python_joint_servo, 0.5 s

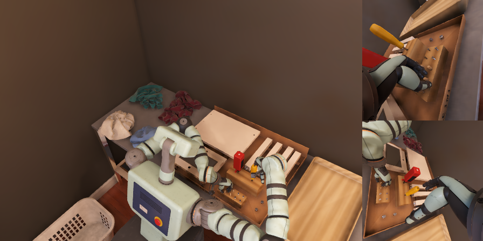R joints 86 123 -35 121 160 -83 13, 401 -300 302, 0 0 -100, 71 71 -1, 81, tips 13 -10 103, 18 89 104, 3 90 105. L joints 122 17 -88 117 83 -90 127, 361 -151 57, -1 1 -100, -82 57 1, 18, tips 12 -24 105, 17 -54 106, 4 -54 105. Torso joints 110. Base. Camera -333 -604 1373, 50 52 -69, 65 -75 -9
right.servo_j([1.494, 2.146, -0.609, 2.111, 2.792, -1.455, 0.224])
right.gripper.move(0.081)
right.move_thumb(0.013, -0.010, 0.103)
right.move_index(0.018, 0.089, 0.104)
right.move_middle(0.003, 0.090, 0.105)
left.servo_j([2.121, 0.302, -1.527, 2.050, 1.444, -1.568, 2.212])
left.gripper.move(0.018)
left.move_thumb(0.012, -0.024, 0.105)
left.move_index(0.017, -0.054, 0.106)
left.move_middle(0.004, -0.054, 0.105)
torso.move(0.110)
base.move(0.000, 0.000, 0.000)

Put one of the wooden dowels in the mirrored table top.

left.servo_j([2.121, 0.303, -1.528, 2.052, 1.443, -1.568, 2.213])
left.gripper.move(0.002)
left.move_thumb(0.012, -0.033, 0.105)
left.move_index(0.017, -0.045, 0.106)
left.move_middle(0.004, -0.047, 0.105)
